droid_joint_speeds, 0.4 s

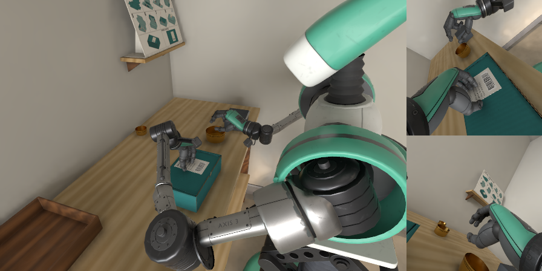R joints -9 73 -26 139 121 67 -70, 462 -263 146, 85 -10 -51, 50 -11 86, 21, tips 15 28 124, 24 65 126, 7 65 125, -10 40 66, -21 39 60. L joints 68 26 -63 93 82 -71 -32, 478 -37 89, -1 0 -100, -2 100 0, 35, tips 15 -21 124, 21 -71 125, 4 -71 125, -12 -72 122, -27 -75 109. Torso joints 218. Base. Camera 129 546 628, 37 -77 -52, -90 -43 -1

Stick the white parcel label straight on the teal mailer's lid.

[-0.01, 0.01, 0.00, 0.00, 0.00, 0.00, 0.00, 0.78, 0.000, 0.000, 0.000, 0.000, 0.000, 0.000, 0.000, 0.000, 0.000, 0.000, 0.000, 0.000, 0.000, 0.000, 0.000, 0.08, -0.13, 0.04, -0.33, 0.06, -0.04, -0.20, 0.61, 0.000, 0.000, 0.000, -0.001, -0.002, 0.002, 0.002, -0.004, 0.002, 0.000, 0.000, 0.000, 0.000, 0.000, 0.000, 0.000, 0.000, 0.000, 0.000]
